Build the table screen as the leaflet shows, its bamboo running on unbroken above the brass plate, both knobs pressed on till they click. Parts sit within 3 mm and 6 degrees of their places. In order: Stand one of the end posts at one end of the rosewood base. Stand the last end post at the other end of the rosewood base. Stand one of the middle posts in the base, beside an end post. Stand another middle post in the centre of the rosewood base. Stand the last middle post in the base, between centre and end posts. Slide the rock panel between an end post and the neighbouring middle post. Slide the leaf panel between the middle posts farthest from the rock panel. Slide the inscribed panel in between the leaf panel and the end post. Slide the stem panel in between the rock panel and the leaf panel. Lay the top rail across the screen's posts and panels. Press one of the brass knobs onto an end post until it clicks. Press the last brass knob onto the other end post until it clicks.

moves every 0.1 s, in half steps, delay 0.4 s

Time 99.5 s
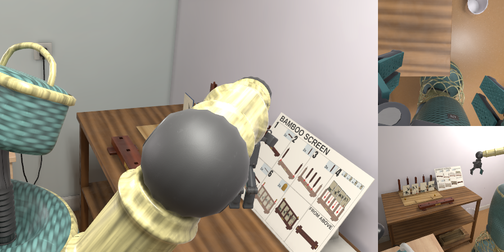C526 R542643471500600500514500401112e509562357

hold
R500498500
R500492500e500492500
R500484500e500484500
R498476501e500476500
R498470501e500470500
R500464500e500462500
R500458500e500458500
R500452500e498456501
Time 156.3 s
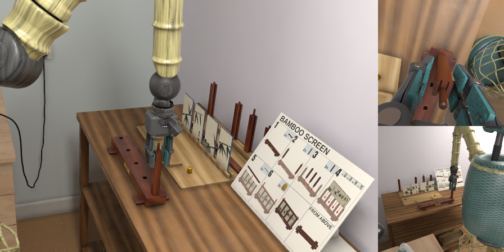C526 R495670548499600500408499460034e483493544

R499454498
R497424499
R501408502
R521416523
R544442546
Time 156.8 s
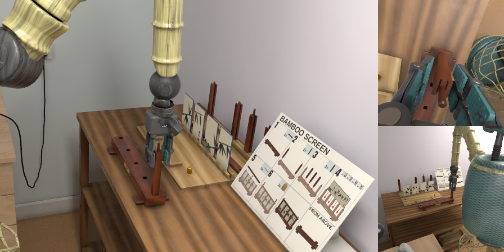C526 R495668548499600500408499460035e481491543

R563470567
R572492574
R572498574e513526550
R570498575499498498500e518528547
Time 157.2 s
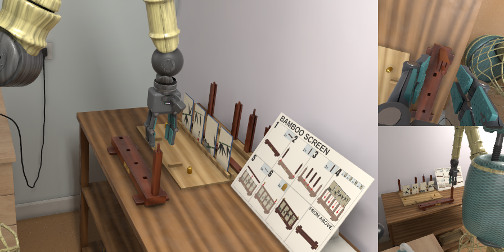C526 R497651549499600501408500460046e462479542

R570498575e519528544
R570498575e519532544
R573500576
R573498576
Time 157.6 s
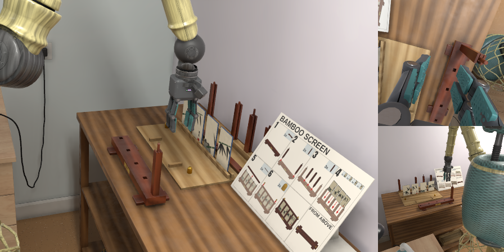C526 R512647565499600500408499460046e459482554

R570498575
R570498575
R570498575
R572498574
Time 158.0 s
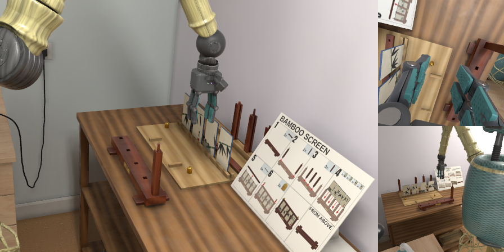C526 R528646582499600499409499459046e463489565

R572498574
R570498575
R570498575
R570498573501500497500
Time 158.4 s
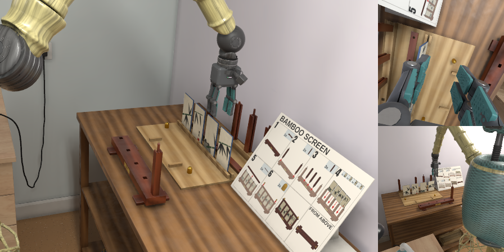C526 R543646598499600499409499459046e468498575

R567500570
R562504563e536554517
R552510552
R542518541
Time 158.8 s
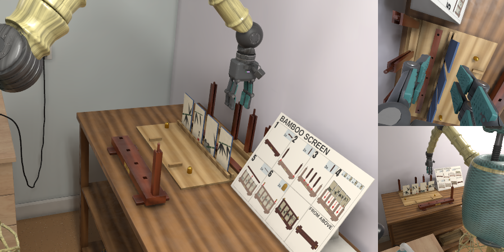C526 R559645615499600499409499459046e474510583

R524524528
R511524513
R504512505
hold
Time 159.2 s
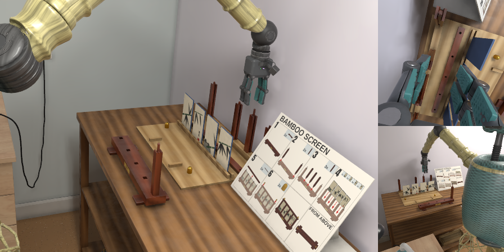C526 R573646629499600499409499459046e481523589

hold
hold
hold
R497498499
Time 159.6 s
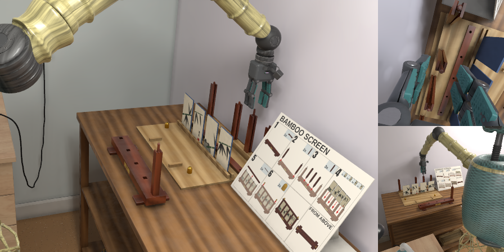C526 R577651633500600499409499459046e484529591

hold
R496498499
hold
hold
hold
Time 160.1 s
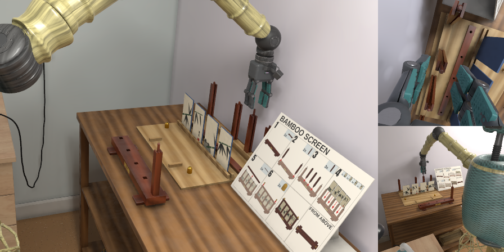C526 R577651633500600500409500459046e484529591

R499526498
R497554499500500500485
R500572500
R501574502
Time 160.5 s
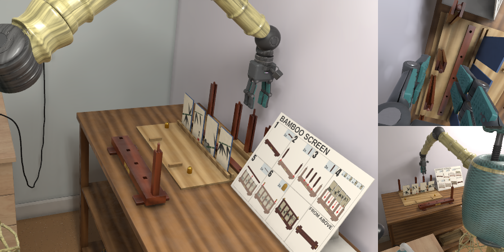C526 R576651633500600500409500459046e484529591

R498560501
R497540499
R497516499
hold
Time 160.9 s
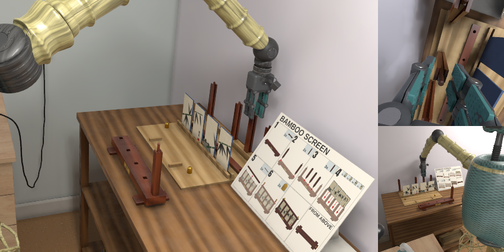C526 R577663633500600499409499459032e487535592

hold
R498498501500500500469
hold
hold
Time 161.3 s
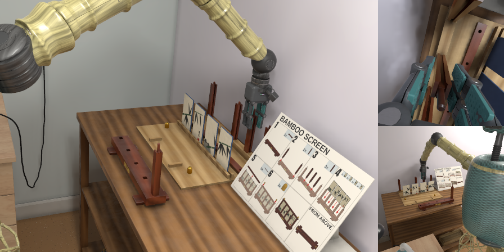C526 R577671633500600500409500459031e489541594

hold
hold
hold
R497484499
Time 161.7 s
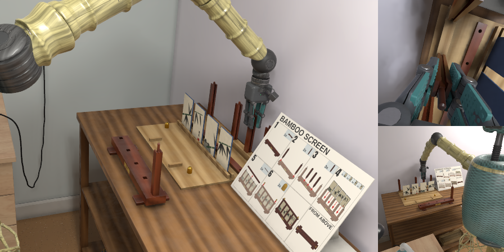C526 R577671634500600500409500459020e489541594

R497468499
R498444501
R496426499
R492408501
R485398501
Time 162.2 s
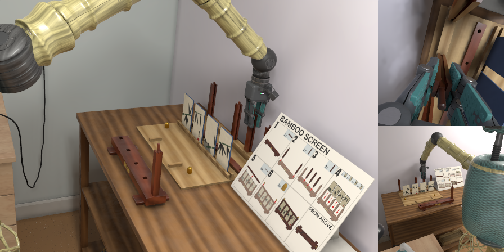C526 R577669633500600500409500459019e489540594

R474394498
R458400500
R439412500
R422426502
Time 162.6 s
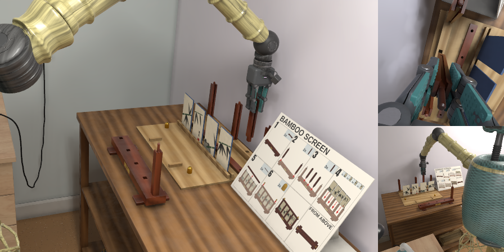C526 R576652634500600500409500459019e485531592

R407448500
R396470500
R392490499
R390504500
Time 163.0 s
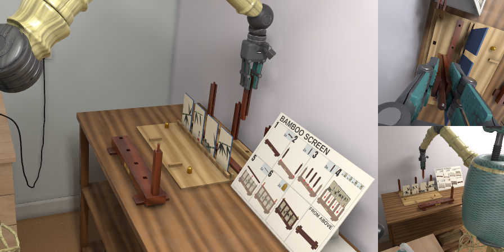C526 R565632634500600500409500459019e474515588

R391514502
R392520501
R394520501
R392522499
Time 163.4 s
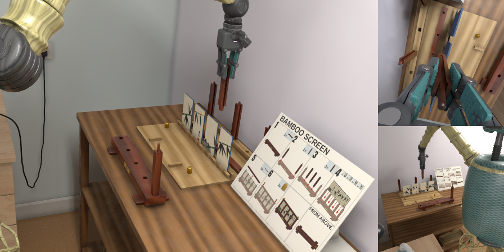C526 R543627633500600500409500459019e457502588

R392522499
R394520501
R394520499e446482497
R394522499
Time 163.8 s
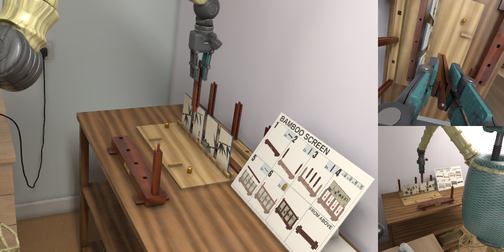C526 R520631634500600500409500459019e442495589

R394522499
R394522501
R392522501
R396522500
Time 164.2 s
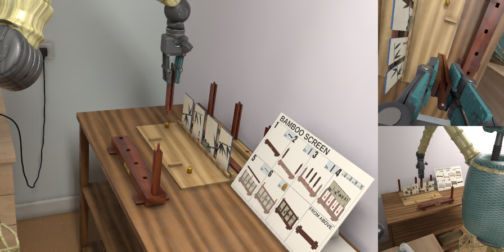C526 R496636634500600500409500459019e428491589

R408528498501502502500
R423534499
R449536501
R473534501
